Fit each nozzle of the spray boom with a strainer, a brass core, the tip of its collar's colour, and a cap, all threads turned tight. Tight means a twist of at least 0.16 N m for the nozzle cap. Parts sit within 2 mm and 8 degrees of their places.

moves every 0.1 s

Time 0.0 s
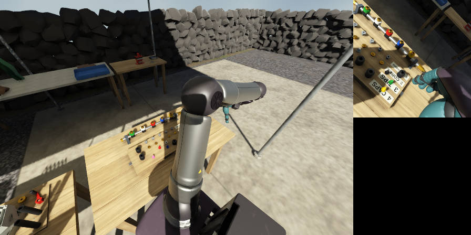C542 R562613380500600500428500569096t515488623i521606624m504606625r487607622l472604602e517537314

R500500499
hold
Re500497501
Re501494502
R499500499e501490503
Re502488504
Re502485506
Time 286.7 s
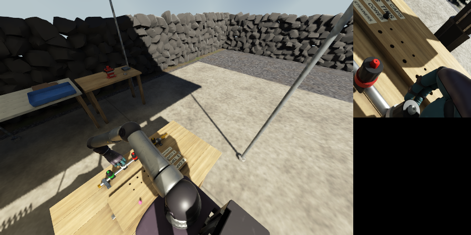C542 R404701354502600502588499452025t517526624i523566625m506566625r490543556l478541551e450605344

R502503499501569501500e548523539
R502503499501570501500t502529489i498483494e564526544
R502502499501568502500e573524542
R501502500500559502500
R501501500500546502500
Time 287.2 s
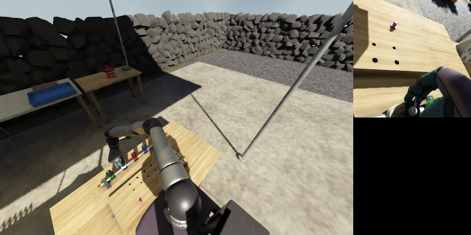C542 R404701353503600502510502401025t516525624i523565625m506565625r490543556l478541551e474613360

R501501500500529501500
hold
hold
hold
hold
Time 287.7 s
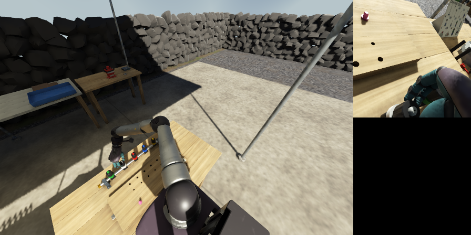C542 R404701353502600501485501401025t516525624i523565625m506566625r490543556l478541551e481613362

R500501500500496500500t502523493i498488497m500489497
R499501500500490500500t501508498i499496499m500496499
R499501500500477500500t500499500i500501500m500501500
R500501500500463500500t499497500i500503500m500503500
R500501500500449499500t499495500i500504500m500505500
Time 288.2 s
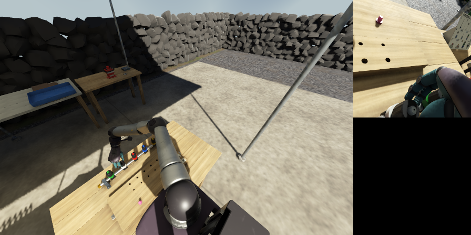C542 R403701353502600501507501400029t517523624i523568625m506567625r490543556l478541551e475615360

R501501500499439499500t498493500i500508500m500510500r500498504l500500503
R501499499499434498500t499495501i500508500m501510500r500499504l500499503
R501499498499433498500t499498500i500505500m501505500r500498507l501498506
R501498498499432499500r500500504l500499504
R501498499499432499500t500501500m500498500r500500504l500500503
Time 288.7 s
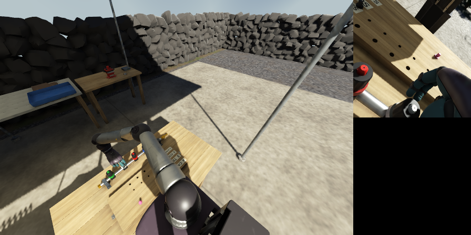C542 R404702353501600501584500446044t515517624i523576625m507577625r490541562l479540556e457615350

R501498500499432498500r500500502l500500502
R501498500499432498500r500500502
R501499500499432498500
R501499500499432499500r500499501l500500501
R501499500499433499500r500499501
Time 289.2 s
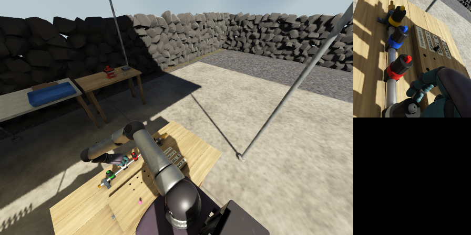C542 R403701353502600501590498543043t515518624i523576625m506575625r490541565l478540558e453605347

R502499500499433499500
R502499499499433499500r500500501
R502499499499433499500l501499501e527471510
R502499499499433499500
R502499499498433499500
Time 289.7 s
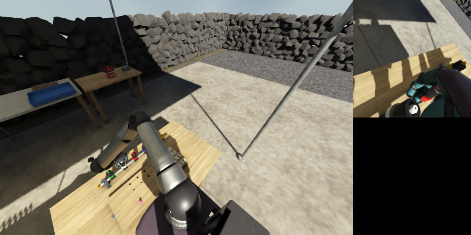C542 R403701354502600502514498599043t515518624i523576625m506575625r490540566l479539560e462591349

R501499499498433499500
R501499499498433500500e544479513
R501499499498433500500
R502499500498433500500
R502499500499433500500
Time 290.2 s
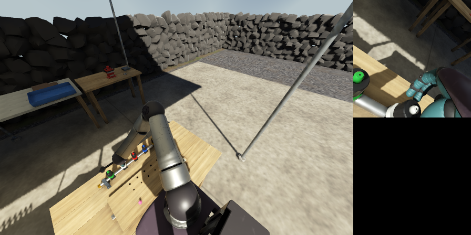C542 R403701353503600501424502565043t515518624i523576625m506575625r490540566l479539560e478581354

R502499500498433500500
R501499501498433500500
R501498502498433500500
R501498502498433500500e484509499
R501498502498433500500
